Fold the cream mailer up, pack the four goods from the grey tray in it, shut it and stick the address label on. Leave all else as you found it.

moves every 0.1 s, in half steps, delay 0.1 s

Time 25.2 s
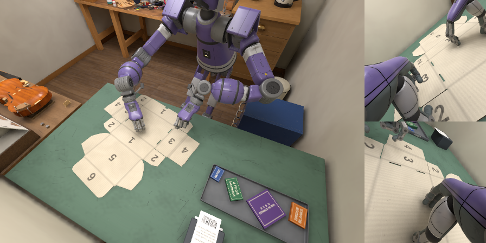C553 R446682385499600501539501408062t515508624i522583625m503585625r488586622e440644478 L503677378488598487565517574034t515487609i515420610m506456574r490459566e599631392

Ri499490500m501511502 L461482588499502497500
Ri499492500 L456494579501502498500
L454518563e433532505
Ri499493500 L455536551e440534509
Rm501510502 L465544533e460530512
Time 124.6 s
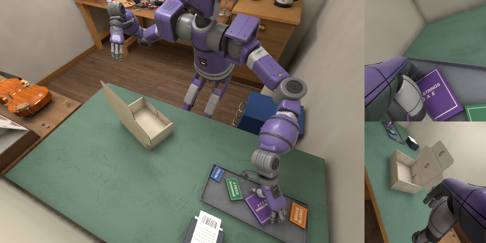C553 R416631463482597483518486403065t515507624i521587625m504586626r488587622e439643537 L583683285501600498454502589096t515515621i521394624m504394625r487393621e606614372

Lt500495502i500504502m500503501r500501500
Lt500489503i500507502m500504501r500502501
Lt500485503i500510503m500506501r500503501
Lt500487503m500507501
Li500511503m500508501
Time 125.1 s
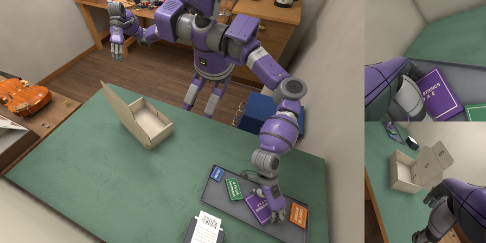C553 R416631463482597483518486403065t515507624i521587625m504586626r488587622e439643537 L583683285501600498454502589096t515513622i521394624m504394625r487394622e606614372

Lm500509501
Lt499490502
L499504502
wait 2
L499480502
L499456502
L497448503500504500500
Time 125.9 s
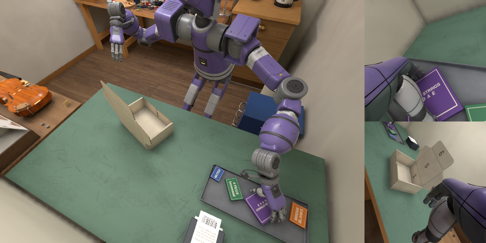C553 R416631463482597483518486403065t515507624i521587625m504586626r488587622e439643537 L583680285501600498454502589096t516512623i521395624m504395625r487394622e607613372

L485458509500510500500
L468470526502522501500
L449476539502534501500
L441482547502538501500
L440484546502538501500t498490502r501502500
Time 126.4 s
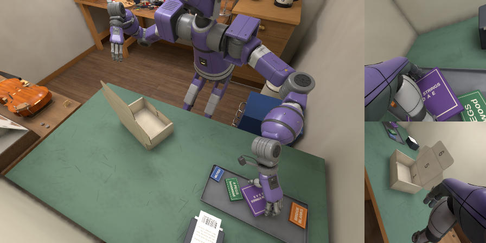C553 R416631463482597483518486403065t515507624i521587625m504586626r488587622e439643537 L576671290501600499468501595096t516512623i521395624m504395625r487394622e612610375

L440484544502538501500e519484512
L446484542500536500500
L446484540500536500500
L448486541502534501500
L446486540502534501500
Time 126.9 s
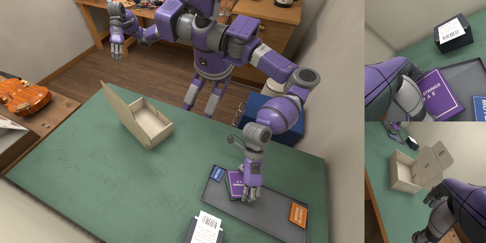C553 R416631463482597483518486403065t515507624i521587625m504586626r488587622e439643537 L560667302500600499504501600096t515513622i521395624m504396625r488395622e617607378

L446488540500534500500
L446488540499536502500
L448488541499536502500t499490502m501507501r500502501
L449488539500534500500
L446490540502534501500
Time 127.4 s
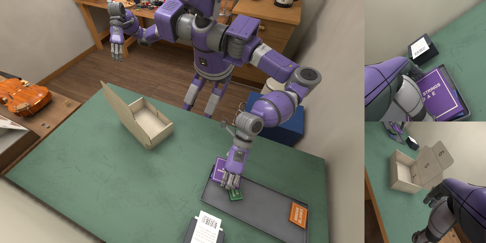C553 R416631463482597483518486403065t515507624i521587625m504586626r488587622e439643537 L546663313500600498535502594096t515513622i521395624m504396625r488395622e618606379

L446490540501534503500
L446492540499534502500
L446492540500534500500
L447490539500534500500
L449490539499534502500e485494489
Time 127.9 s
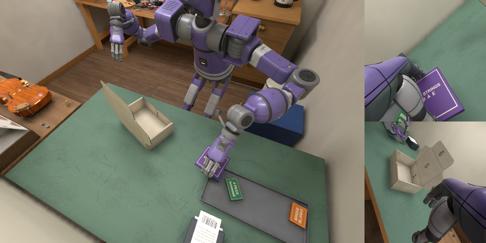C553 R416631463482597483518486403065t515507624i521587625m504586626r488587622e439643537 L532661324499600499562502578096t515513622i521395624m505396625r488395622e616607377

L448492541499534502500
L448494541500534500500
L448496541500534500500
L446494540502536501500
L449492539502534501500
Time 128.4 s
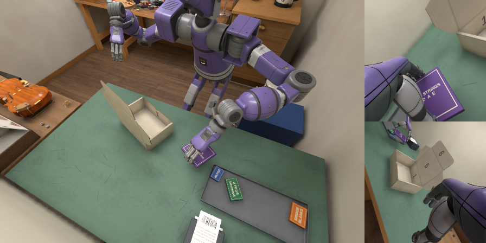C553 R416631463482597483518486403065t515507624i521587625m504586626r488587622e439643537 L518659334498600498584503555096t515513622i521395624m505396625r488395622e611607374

L449492539500534500500t499491502i499510503m500507501
L448494541500534500500
L446496540500534500500e465498481
L446496540500534500500
L446494540500534500500
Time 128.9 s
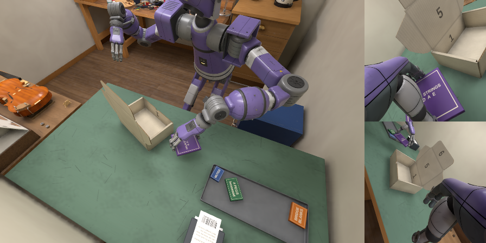C553 R416631463482597483518486403065t515507624i521587625m504586626r488587622e439643537 L504658345498600499596502526096t515514622i521396625m504396625r488395622e602608369

L448494541500534500500
L448498541500534500500
L446498540500534500500
L446498540500534500500
L446498540500534500500
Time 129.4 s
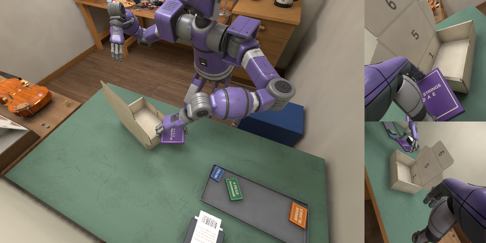C553 R416631463482597483518486403065t515507624i521587625m504586626r488587622e438643537 L490657356498600500600502495096t515514622i521396625m504396625r488396622e590609364

L446498542500536500500t500490502i500508502r499500500
L446500542500534500500e434500492
L446502542500534500500
L446500540500534500500
L446502542500534500500
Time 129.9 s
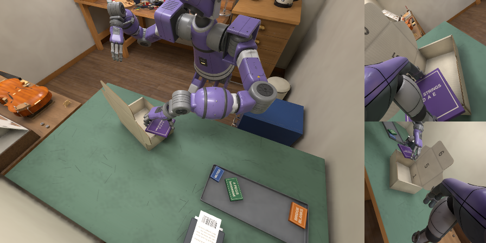C553 R416631463482597483518486403065t515507624i521587625m504586626r488587622e439643537 L476657367498600500593502464096t516514622i521397625m504397625r487395622e573610362

L446502542500534500500
L442504545500536500500
L440506546500538500500
L443506543500536500500e421502517
L456504534500526500500
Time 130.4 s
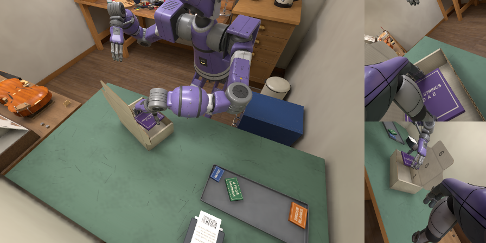C553 R416631463482597483518486403065t515507624i521587625m504586626r488587622e439643537 L461658378499600501576502435096t516514622i521397625m504396625r487395622e553613364

L475500518500514500500
L491500505
L500500500
L500500500499500502500
hold
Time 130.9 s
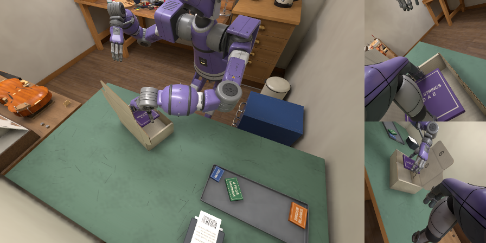C553 R416631463482597483518486403065t515507624i521587625m504586626r488587622e439643537 L456658382499600501570502429096t516514622i521397625m504396625r487395622e544613366

L500500500500500500500
L500506500
L499532502
L498560506
L497582507
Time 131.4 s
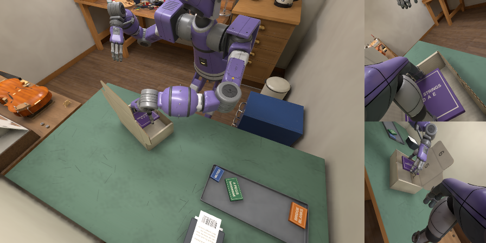C553 R416631463482597483518486403065t515507624i521587625m504586626r488587622e439643537 L456662382499600501570502429096t516514622i521397625m504396625r487395622e544615366

L496588509e495540513
L498574506e495532511
L498556504e496524509
L499538502
L500524500
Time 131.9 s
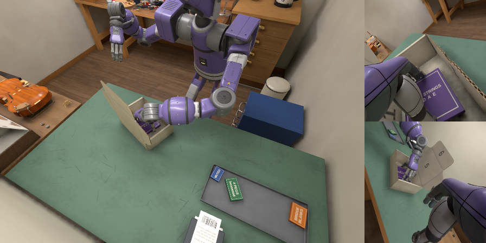C553 R416631463482597483518486403065t515507624i521587625m504586626r488587622e439643537 L455681384499600501570502429096t516514622i521397625m504396625r487395622e543624369

L500512500
hold
hold
L500500500500500500500
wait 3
Lt499494501i500505501m500503500
L500504500t500499500i500501500m500501500
Lt500501500i500499500m500499500r500499500
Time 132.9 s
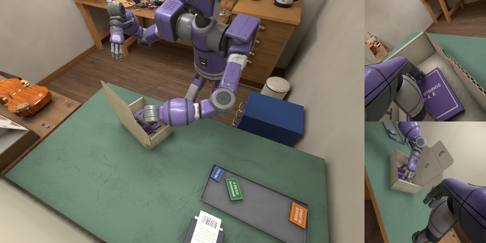C553 R416631463482597483518486403065t515507624i521587625m504586626r488587622e439643537 L455683384498600502570503429096t516514622i521396625m504396625r487395622e543626370

L501504498499500497500t500501500i500498499m500498500r500498499
Lt500501500i500497499m500497500r500497499
Lt500501500i500497499m500497500r500496498
Lt500505497i500491495m500492496r500492496
Lt500509494i500488492m500490493r500487492
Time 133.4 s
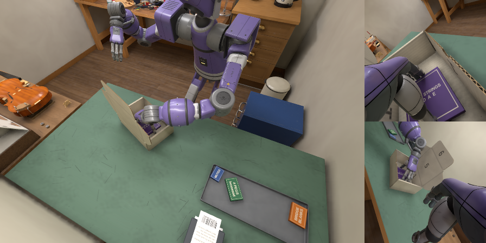C553 R416631463482597483518486403065t515507624i521587625m504586626r488587622e439643537 L455683383499600502570502429096t515518621i521393624m505394625r487392621e543626370

Lt499507496i500491494m499484490r501490493
Lt498503498m499492496r501495496
Lm500498500r501500500
Lt500499499m500503502
Lt501499500r500501501
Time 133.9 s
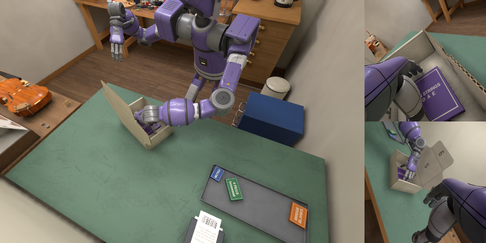C553 R416631463482597483518486403065t515507624i521587625m504586626r488587622e439643537 L455683383499600501570501429096t514525617i521383617m504381618r488381614e543626370

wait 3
L500498500
L500492500
L500478500
L500456500
L500434500
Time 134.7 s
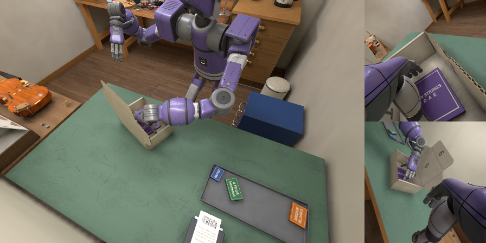C553 R416631463482597483518486403065t515507624i521587625m504586626r488587622e439643537 L455681384499600501570501429096t515524617i521383617m504382619r488382615e543625370

L500412500
L505414498500498500500e508452486
L516428487500496500500
L536456472499490497500
L561472452499484497500
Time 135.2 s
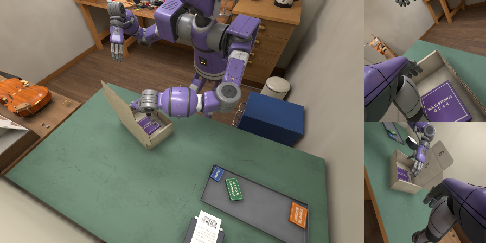C553 R416631463482597483518486403065t515507624i521587625m504586626r488587622e439643537 L457662382499600501571501430096t515524617i521383617m504382619r488382615e545615366

L583478435499478497500
L590482429501478498500e600484483
L588486430500480500500
L591490427500478500500
L590496429502478501500
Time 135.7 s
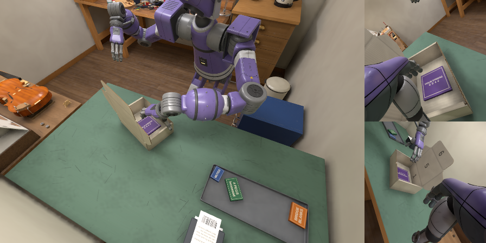C553 R416631463482597483518486403065t515507624i521587625m504586626r488587622e439643537 L477656367500600500582500443096t515524617i521383617m504382619r488382615e567611362

L593502428502478501500
L594504426500478500500e582492512
L590506429500480500500e574490516
L594504426502478501500e568492518
L592508430502478501500e560494518
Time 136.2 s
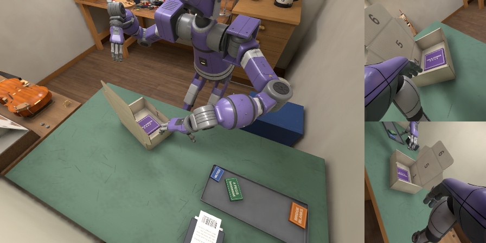C553 R416631463482597483518486403065t515507624i521587625m504586626r488587622e439643537 L501656348499600500592501461096t515524617i521383617m504382619r488382615e590610365

L593508428500478500500
L589508431500478500500
L590508429500478500500
L593510428500478500500
L591510427498478499500
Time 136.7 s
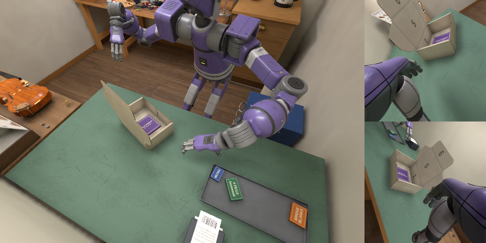C553 R416631463482597483518486403065t515507624i521587625m504586626r488587622e439643537 L525658330498600501598503480096t515524617i521383617m504382619r488382615e604609370

L591510427499476497500
L593508428500476500500e514494508
L589508431500478500500e504494502
L587508432498478499500
L575510440498480499500
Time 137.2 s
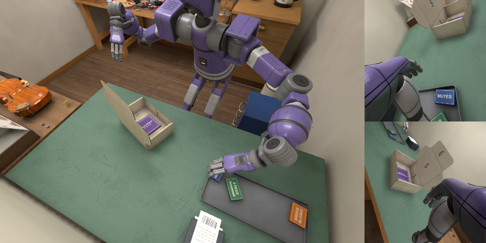C553 R416631463482597483518486403065t515507624i521587625m504586626r488587622e439643537 L550660311497600501600503501096t515524617i521383617m504382619r488382615e608609372

L559508453500484500500
L527504477500492500500
L508500492
hold
hold
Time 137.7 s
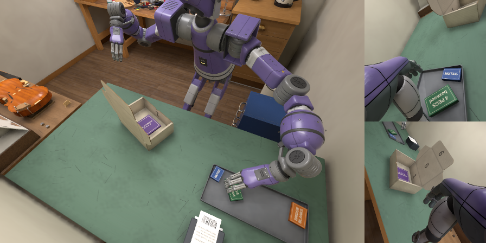C553 R416631463482597483518486403065t515507624i521587625m504586626r488587622e439643537 L561662301497600500599503512096t515524617i521383617m504382619r488382615e606610371

L496506498t500496502i500504503m500504503r500504503
L494512500t500490505i500510506m500510506r500510506
L492518499t500489506i500512507m500512506r500512506
L491518501t500491505i500513506m500513504r500513504
L489522500t500493503i500513503m500512502r500512502
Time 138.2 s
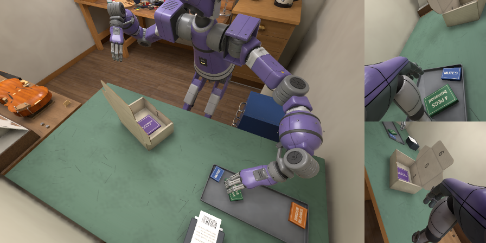C553 R416631463482597483518486403065t515507624i521587625m504586626r488587622e439643537 L561663301497600500599503512096t515516621i521391623m504391624r488390620e605611371

L489524500t500491502i500511501m500511500r500511501
L489524500t500490501i500511500m500512500r500512500
L492524499t500489501i500504500m500505500r500504500
L492526499t500490500i500504500m500505500r500504500
L491528501t500496500i500503500m500503500r500503500
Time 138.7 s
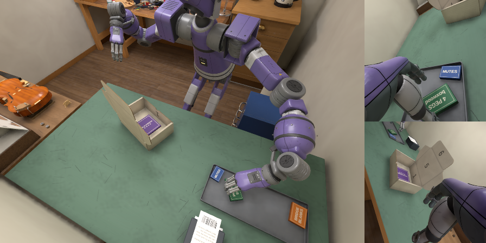C553 R416631463482597483518486403065t515507624i521587625m504586626r488587622e439643537 L558670301497600500599503512079t515502625i521408626m504408625r488408622e603613370

L494528500t500497500
L497528501t500498500i500501500
L497532501t500492500i500503500m500502500
L498532499t500501500i500499500m500501500
L500532500t500496500i500503500m500502500
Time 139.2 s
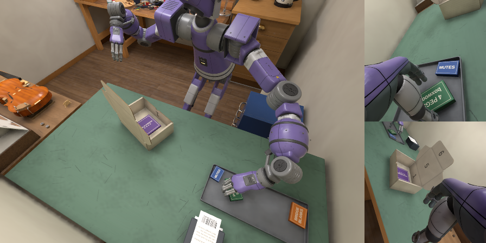C553 R416631463482597483518486403065t515507624i521587625m504586626r488587622e439643537 L557677301497600500599503512069t515495625i521411626m504411625r488410622e601617370

L500528500t500503500i500499500m500499500
L500518500e496500500
hold
hold
hold
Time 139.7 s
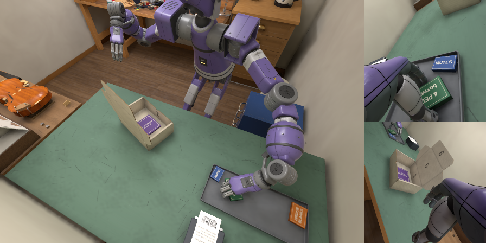C553 R416631463482597483518486403065t515507624i521587625m504586626r488587622e439643537 L556682301497600500599503512068t515494625i521412626m504411625r488411622e599618369

Lt500497500i500504500m500505500r500505500
hold
Lt500496500m500505500r500505500
Lt500496500i500504500m500505500r500505500
Lt500496500i500504500m500505500r500505500
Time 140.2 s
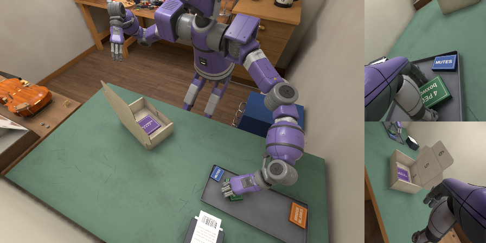C553 R416631463482597483518486403065t515507624i521587625m504586626r488587622e439643537 L557682301498600500599502512063t515493625i521415626m504416625r488416622e599618369

Lt500496500i500504500m500505500r500505500
Lt500496500i500505500m500505500r500505500
Lt500495500i500505500m500505500r500505500
Li500505500m500505500r500505500
Li500506500m500505500r500505500
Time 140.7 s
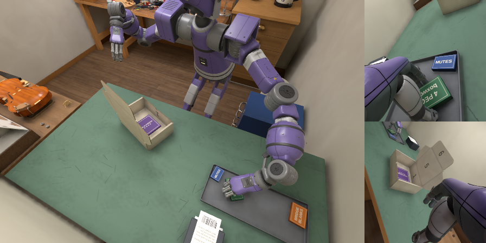C553 R416631463482597483518486403065t515507624i521587625m504586626r488587622e439643537 L557682301498600500599502512054t515492624i521422626m504424625r488424622e599618369

Lt500494500i500506500m500505500r500505500
Li500506500m500505500r500505500
Lt500498500i500502500m500501500r500506500
Lt500492500i500503499m500501499r500501500
Lt500485499i500506498m500502499r500502499
Lt500481498i500507498m500503499r500502499
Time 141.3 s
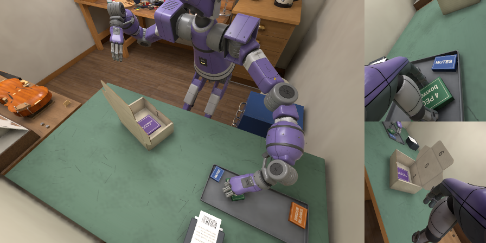C553 R416631463482597483518486403065t515507624i521587625m504586626r488587622e439643537 L556682301498600500599502512050t515492624i521428626m504428625r488430622e599618369

hold
Li500508499m500504499r500502500
hold
hold
Lr500503499
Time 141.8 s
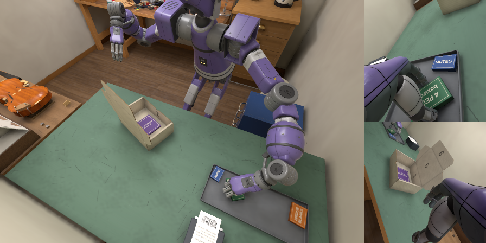C553 R416631463482597483518486403065t515507624i521587625m504586626r488587622e439643537 L557682301498600500599502512047t515490624i521429626m504428625r488429622e599618369

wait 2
L500480500
L497458501
L493448506
L482456516499504502500
L453468539501514503500
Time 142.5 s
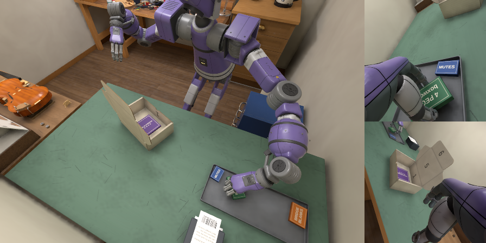C553 R416631463482597483518486403065t515507624i521587625m504586626r488587622e439643537 L556676301497600500599503512047t515490624i521429626m504429625r488429622e602615370

L427478561502520501500
L413480572502524501500
L417478569502522501500e501488498
L414478570502522501500
L414476570500522500500
